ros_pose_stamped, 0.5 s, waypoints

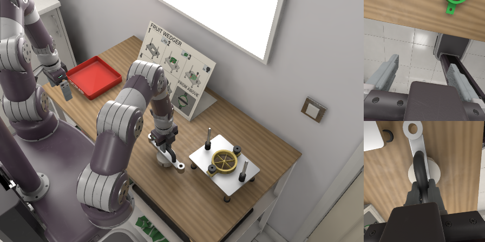R 416 -7 1003, 1 0 -100, -100 7 -1, 17. L 239 399 1155, 0 1 -100, 0 -100 -1, 94. Base. Camera -82 -601 2129, 44 45 -78, 71 -70 0
right_pose: {position: {x: 0.4164, y: -0.0072, z: 1.0029}, orientation: {x: -0.681, y: 0.732, z: -0.003, w: 0.002}}
right_gripper: {position: 0.0175}
left_pose: {position: {x: 0.2394, y: 0.3993, z: 1.1546}, orientation: {x: -1.000, y: 0.001, z: -0.002, w: 0.004}}
left_gripper: {position: 0.0940}
base: {forward: 0.0000, left: 0.0000, turn_left: 0.000}

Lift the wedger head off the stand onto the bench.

right_pose: {position: {x: 0.4159, y: -0.0071, z: 0.9921}, orientation: {x: -0.681, y: 0.732, z: -0.002, w: 0.005}}
right_gripper: {position: 0.0485}
left_pose: {position: {x: 0.2389, y: 0.3989, z: 1.1547}, orientation: {x: -1.000, y: 0.000, z: 0.001, w: 0.000}}
base: {forward: 0.0006, left: -0.0006, turn_left: 0.000}
